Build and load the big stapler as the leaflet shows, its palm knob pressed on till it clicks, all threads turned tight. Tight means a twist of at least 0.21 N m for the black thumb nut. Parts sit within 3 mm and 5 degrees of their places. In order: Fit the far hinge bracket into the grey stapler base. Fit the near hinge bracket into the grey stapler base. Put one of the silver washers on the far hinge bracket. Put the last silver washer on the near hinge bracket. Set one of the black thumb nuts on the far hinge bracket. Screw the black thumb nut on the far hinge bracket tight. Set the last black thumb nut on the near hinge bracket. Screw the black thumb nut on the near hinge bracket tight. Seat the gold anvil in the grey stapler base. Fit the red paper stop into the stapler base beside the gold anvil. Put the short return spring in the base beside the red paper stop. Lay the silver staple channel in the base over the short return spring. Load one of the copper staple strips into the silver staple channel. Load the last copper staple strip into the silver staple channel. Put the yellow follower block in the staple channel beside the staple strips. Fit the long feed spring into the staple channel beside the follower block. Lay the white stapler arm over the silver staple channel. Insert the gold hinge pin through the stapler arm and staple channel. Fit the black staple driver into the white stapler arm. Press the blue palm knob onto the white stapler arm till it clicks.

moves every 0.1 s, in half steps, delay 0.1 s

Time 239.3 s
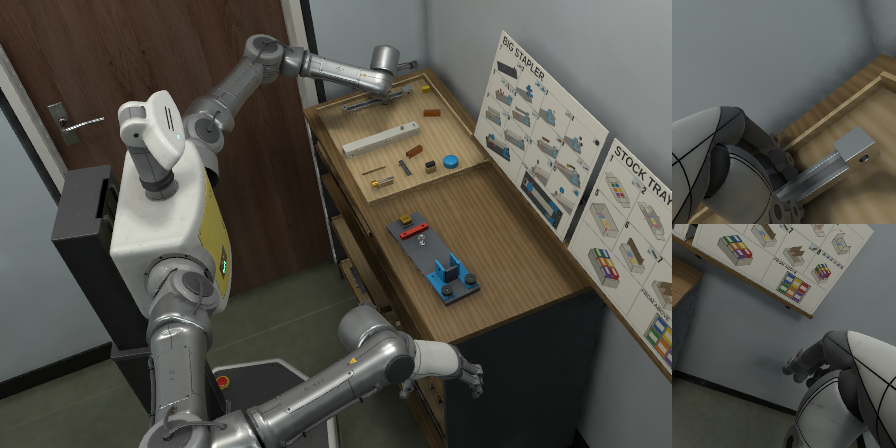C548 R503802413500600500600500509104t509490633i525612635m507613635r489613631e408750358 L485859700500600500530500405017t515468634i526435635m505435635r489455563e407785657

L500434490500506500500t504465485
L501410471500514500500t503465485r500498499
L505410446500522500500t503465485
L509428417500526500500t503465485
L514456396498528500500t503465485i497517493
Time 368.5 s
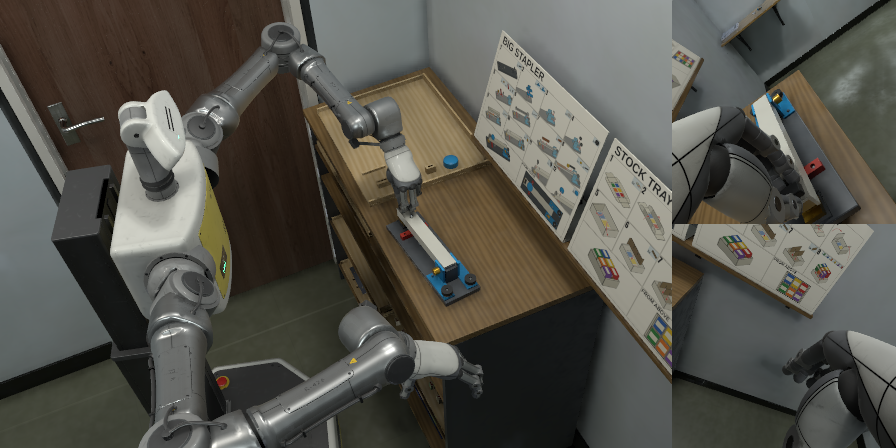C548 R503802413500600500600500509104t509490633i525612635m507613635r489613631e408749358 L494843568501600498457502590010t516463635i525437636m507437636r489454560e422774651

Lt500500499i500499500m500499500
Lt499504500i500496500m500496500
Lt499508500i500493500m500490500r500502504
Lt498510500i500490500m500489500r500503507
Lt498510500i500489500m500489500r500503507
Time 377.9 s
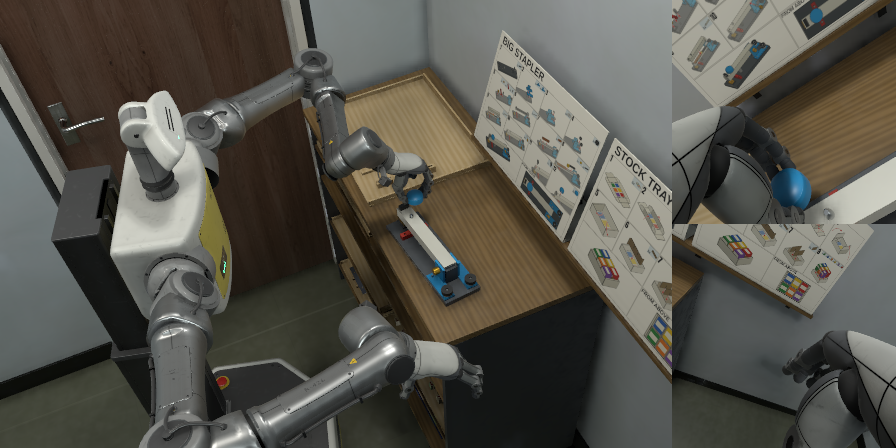C548 R503802413500600500600500509104t509490633i525612635m507613635r489613631e408750358 L499835562502600499411502455031t515472634i526424635m507425635r489454560e445788634

L489526486t503464486
L496522499t503464486
L496512503t503464486
Lt502464486
Lt502464486
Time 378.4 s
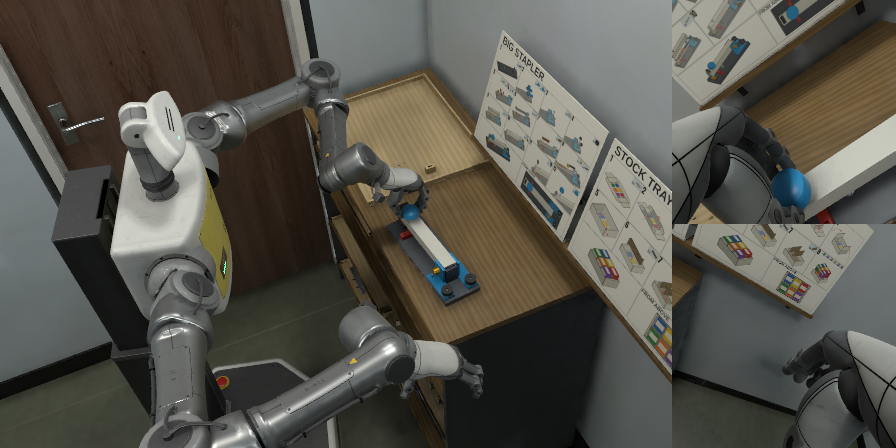C548 R503802413500600500600500509104t509490633i525612635m507613635r489613631e408749358 L497840558502600500410501456031t515472634i526424635m507425635r489454560e445792632

Lt502464486
L498500502t502464486
L498502502t502464486
L501504504502500498500t502464486
L501504504t502464486
L499504504t502464486
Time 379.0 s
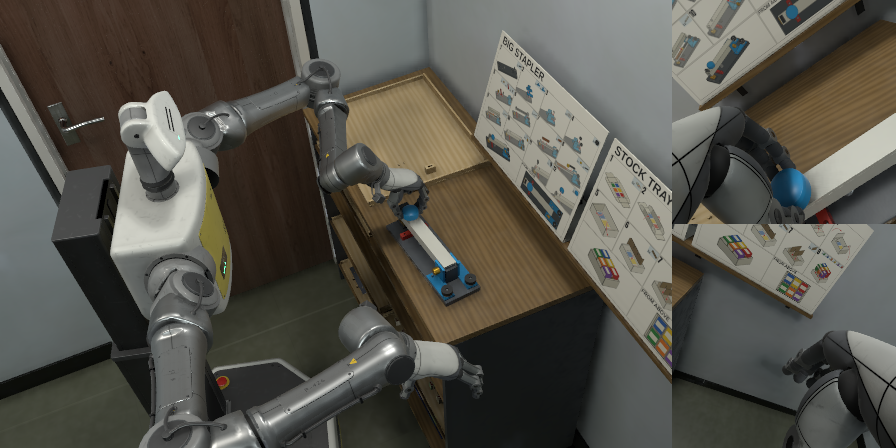C548 R503802413500600500600500509104t509490633i525612635m507613635r489613631e408750358 L497840559502600500410502456031t515472634i526424635m507425635r489454560e445792632

L499504504t502464486
Lt502464486
L498502502t502464486
L498504500t502464486
L498504500t502464486m500518493
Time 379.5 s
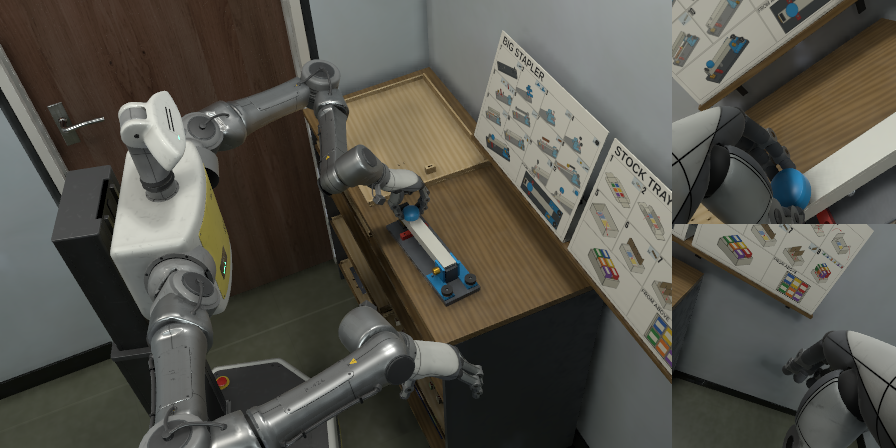C548 R503802413500600500600500509104t509490633i525612635m507613635r489613631e408750358 L497842559503600500410503456031t515472634i526424635m507425635r489454560e445793632

L498504500t501464486
Lt501464486
Lt501464486
Lt501464486
Lt501464486
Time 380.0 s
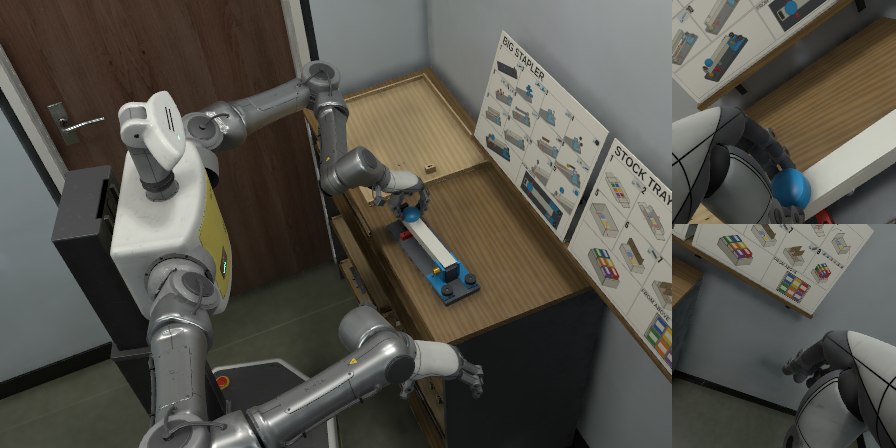C548 R503802413500600500600500509104t509490633i525612635m507613635r489613631e408750358 L498842559503600500410502456031t515472634i526424635m507425635r489454560e445793632

Lt501464486
Lt501464486
L496502501t501464486
L496506501t501464486
L498510500t501464486
L498510500t501464486
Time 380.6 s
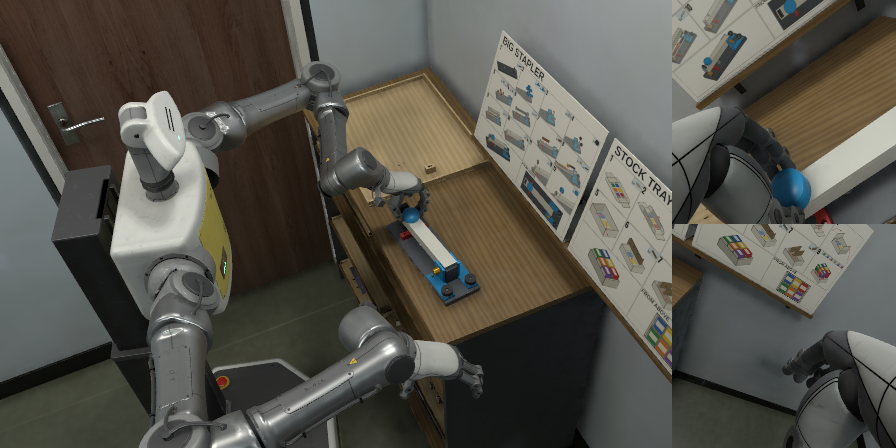C548 R503802413500600500600500509104t509490633i525612635m507613635r489613631e408749358 L497843559503600500410503456031t515472634i526425635m507425635r489454560e445794632

L498514500t501464486
L498518500t501464486
L498520500t501464486
L498524500t504464486i498520494m499518493
L498528500t504464486
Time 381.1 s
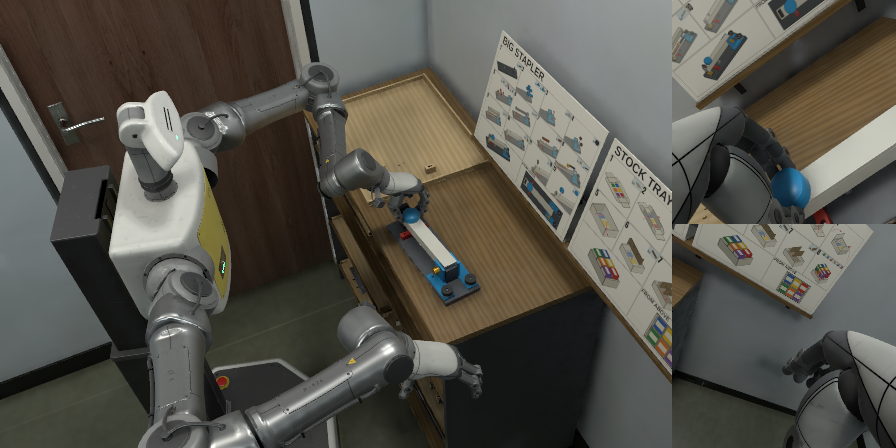C548 R502802413500600500600500509104t509490633i525612635m507613635r489613631e408750358 L497844559504600500410504456031t515472633i526425635m507425634r489454560e444795632

L500500502500500500500t504464485
L500498500500500502500t504463486i497519495
Lt504463486
Lt504463485
L496502499t504463485
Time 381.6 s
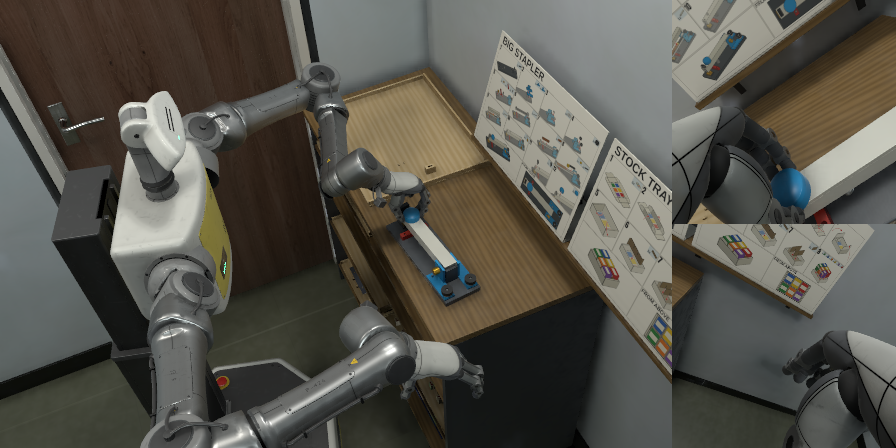C548 R503802413500600500600500509104t509490633i525612635m507613635r489613631e408750358 L498844559503600501410503456031t515472634i526425635m507425635r489454560e445795632

Lt504463485
L498498500t504463486
Lt504464486
Lt504464486
Lt504463486
Lt504463486
Lt504464486
Lt504464486
Lt504464486
Lt503465487i498519494m499517493
Lt501483495i499509498m500508497
L496502499t500501500i499500500m501500500
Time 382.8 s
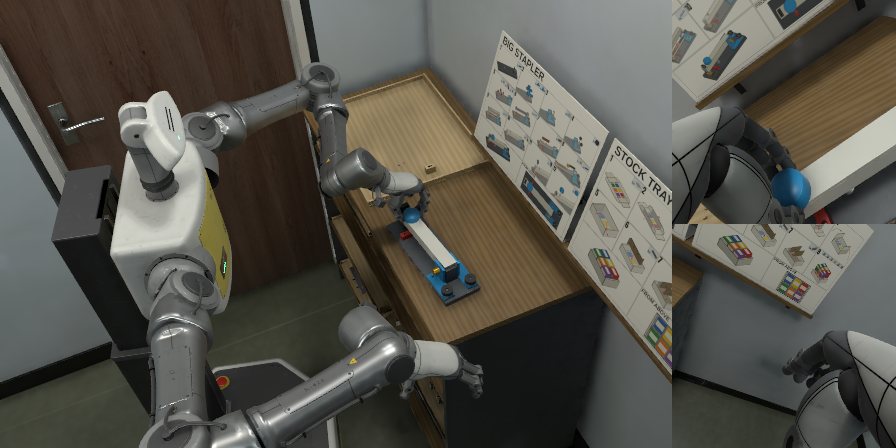C548 R503802413500600500600500509104t509490633i525612635m507613635r489613631e408750358 L498844559503600500410503456032t515473634i526425635m507425635r489454560e444795632

Li499499500m500499500
Li500499500
L498502500500500502500t500499500m500499500
Lt500501500i500499500
Lt499505500i500495500m500495500r500501501
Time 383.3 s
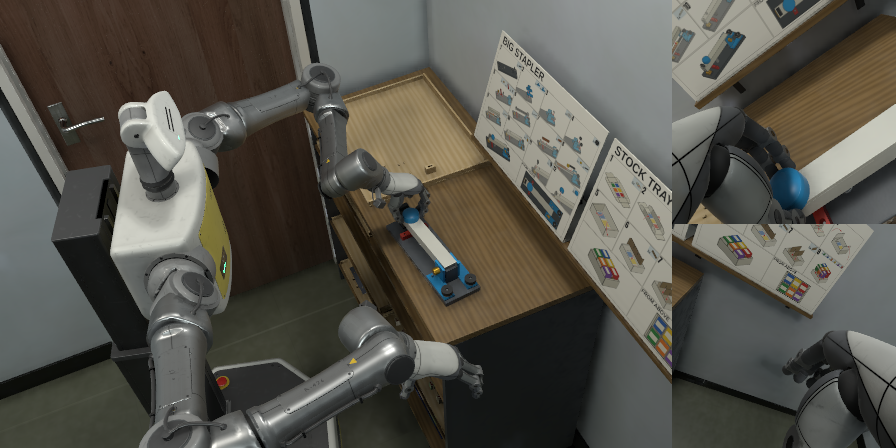C548 R503802413500600500600500509104t509490633i525612635m507613635r489613631e408750358 L497844559502600501410502456036t514475634i526422635m507422635r489454560e445795632

Lt498510500i500491500m500491500r500502505
Lt498511500i500490500m500487500r500503507
Lt499508500i500492500m500491500r500502507
Li500497500m500497500r500500505
Lr500500504
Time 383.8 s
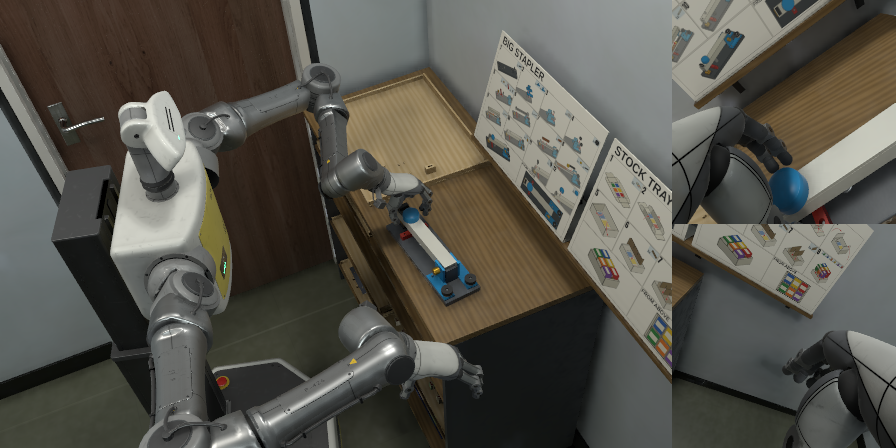C548 R503802413500600500600500509104t509490633i525612635m507613635r489613631e408750358 L497844559502600501410502456060t512487634i526411636m507410635r489457569e445795632

hold
hold
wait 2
L498482502
L498456502
L503430491
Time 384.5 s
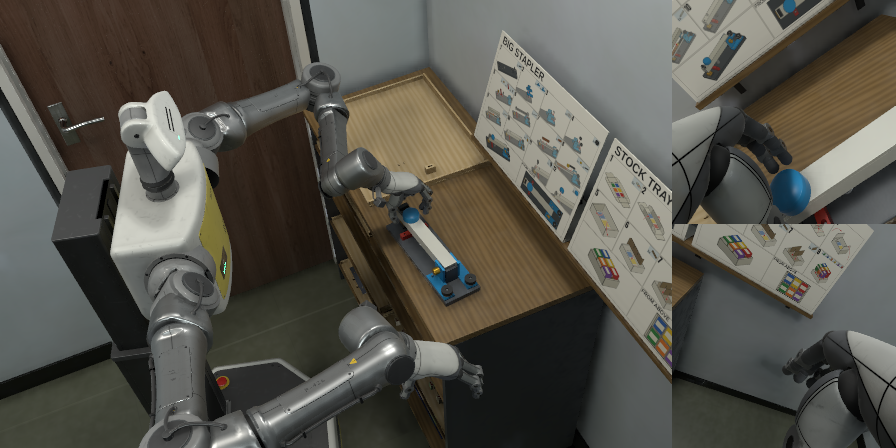C548 R503802413500600500600500509104t509490633i525612635m507613635r489613631e408750358 L498839559502600501410502456061t512487634i526411636m507410635r489457571e445793632

L509414472e535442478
L519420446e553420456
L529436424e562408438
L529458424e559424431
L522472439e541440446
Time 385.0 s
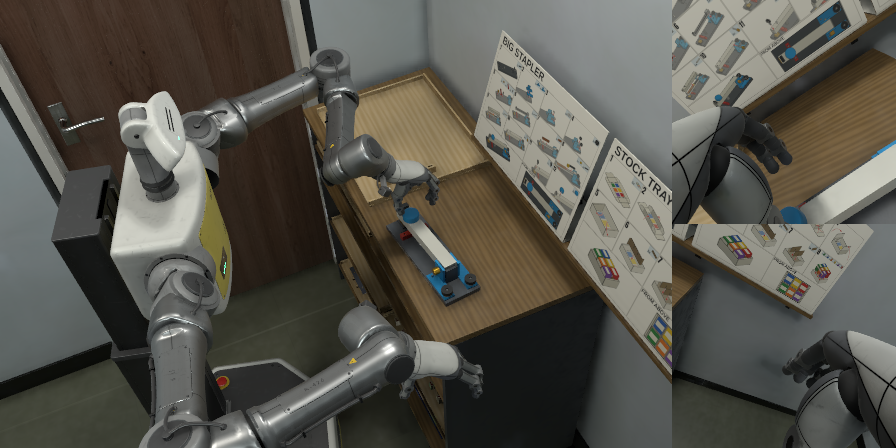C548 R503802413500600500600500509104t509490633i525612635m507613635r489613631e408750358 L504823543502600501410502456061t512487634i526411636m507410635r489457571e457775620

L512482465e523462467
R495498505 Le508482488
hold
hold
hold
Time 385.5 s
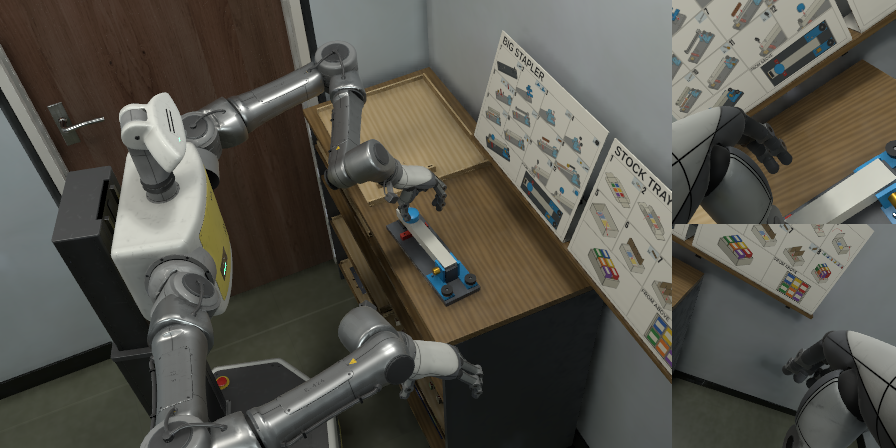C548 R503802413500600500600500509104t509490633i525612635m507613635r489613631e408750358 L505822540502600501410502456061t512487634i526411636m507410635r489457571e460769616

L498498500
L495500505t500498500i500502500m500502500
L488512524t500496500
L480526548t501486499i499507499m500506499r500499498
L474538570498500502500t500498500i500501500m500501500r500499500
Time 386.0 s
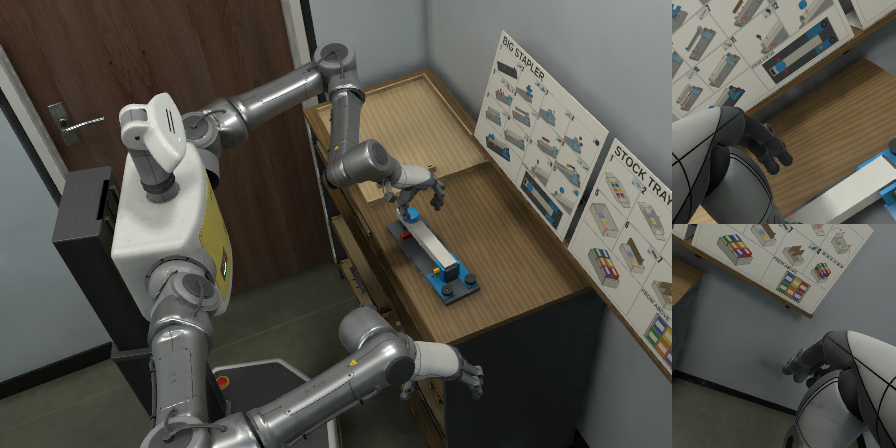C548 R503802413500600500600500509104t509490633i525612635m507613635r489613631e408750358 L503825546502600501410502456048t514479634i525416635m507415635r489456570e457771620

L471542578499500504500t499503500r500500501
L474536570
L480526548498500502500
L488512524
hold
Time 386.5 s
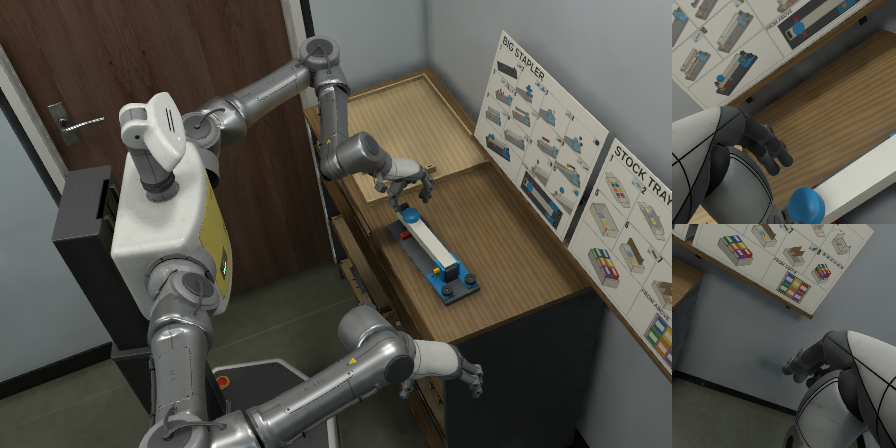C548 R503802413500600500600500509104t509490633i525612635m507613635r489613631e408750358 L498832559500600499410500456055t513485634i526413635m507413635r489456572e447775633

hold
hold
hold
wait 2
L498500502
hold
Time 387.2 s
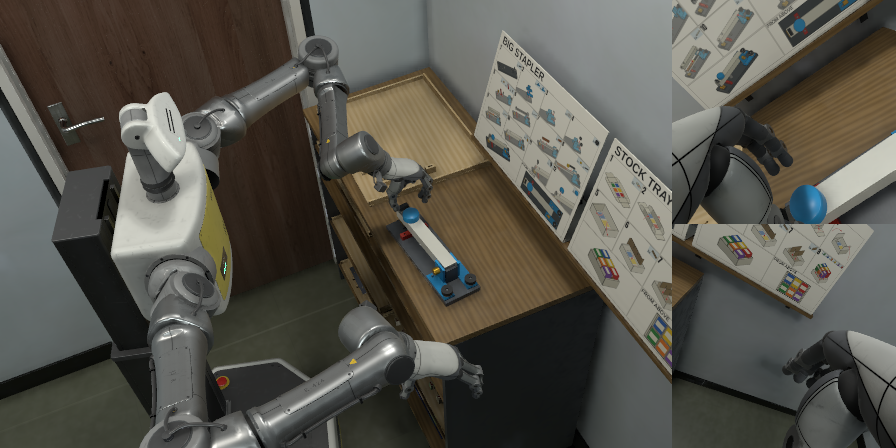C548 R503802413500600500600500509104t509490633i525612635m507613635r489613631e408750358 L498832559500600500410500456055t513485634i526413635m507413635r489456572e447775633

hold
L498500502
L498510502
L496522503e502512498
L496532503e503516495
L496534503
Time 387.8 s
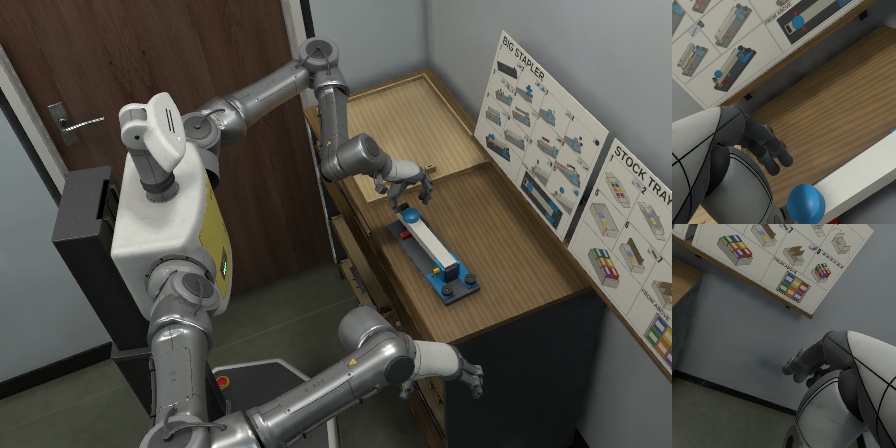C548 R503802413500600500600500509104t509490633i525612635m507613635r489613631e408749358 L498835559500600500410500456055t513485634i526413635m507413635r489456572e447777633

L496534501
L498526500
L498516502
L498506502
hold
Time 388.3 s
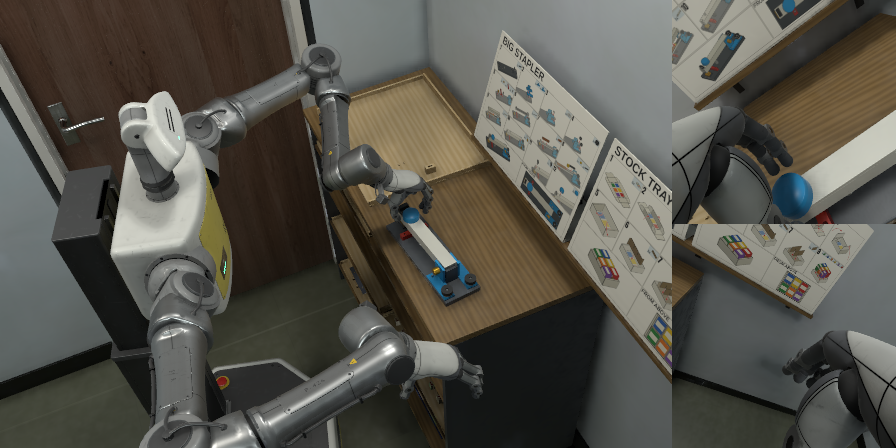C548 R503802413500600500600500509104t509490633i525612635m507613635r489613631e408750358 L498842559500600500410500456055t513485634i526413635m507413635r489456572e447781632

hold
Lt500498500i500502500m500501500
Lt501495500i500505500m500505500
Li500505500
Lt501496500i500505500m500505500
Lt501497500i500505500m500505500
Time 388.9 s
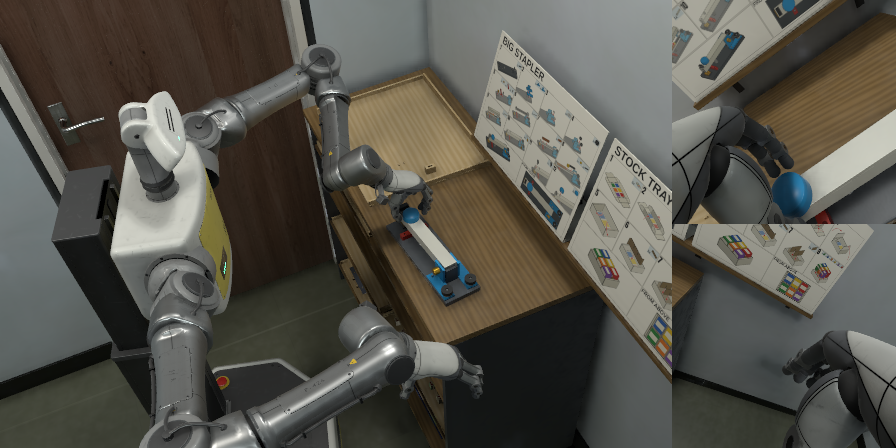C548 R503802413500600500600500509104t509490633i525612635m507613635r489613631e408750358 L498842559500600500410500456046t513481634i526418636m507418635r489456572e447781632

Lt500497500i500505500
Lt500497500i500505500m500505500
Lt500497500i500505500m500504500
Lt501496500i500503500m500504500
Lt500497500m500501500r500500499
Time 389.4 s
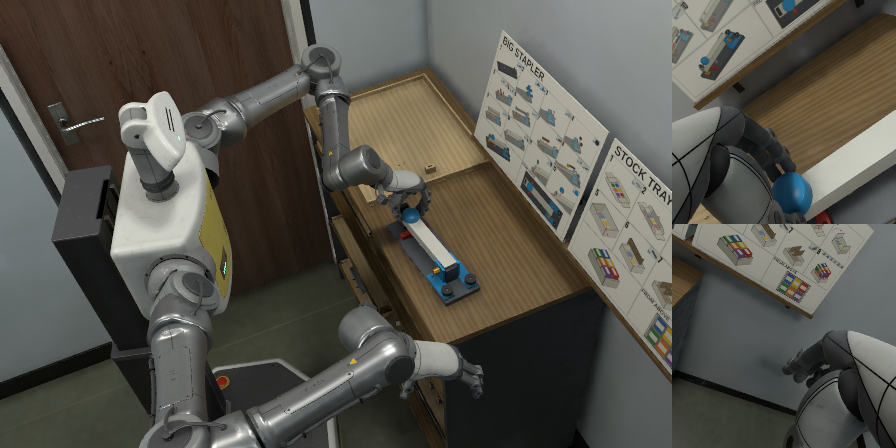C548 R503802413500600500600500509104t509490633i525612635m507613635r489613631e408750358 L498842559500600500410500456037t514478634i526425636m507424635r489456572e447781632

Lt500491499i499504499m500503499r500500497
Lt501486497i499507498m500505498
Lt501486497m500506498r500500497
Lt501485497i499509498m500508498r500500497
Lt501486497r500500497
Lt501486497r500500497
